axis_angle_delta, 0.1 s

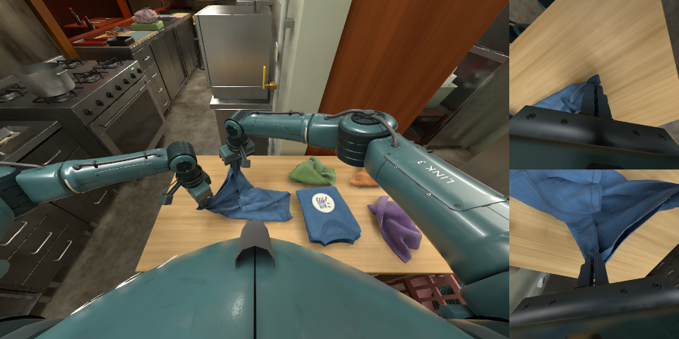R 535 70 938, 10 12 -99, -56 83 4, 4. L 396 173 922, -1 0 -100, 72 69 -1, 3. Base. Head 0 49. Camera 108 0 1416, 66 0 -75, 0 -100 0

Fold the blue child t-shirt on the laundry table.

right position: 0.2 1.5 -0.2; rotation: 0.13 -0.41 0.90 4.2; gripper: 0.2
left position: -1.4 0.0 0.1; rotation: 0.00 0.00 -1.00 5.0; gripper: 0.1
base: 0.0 0.0 0.0
head: 0.1 0.0
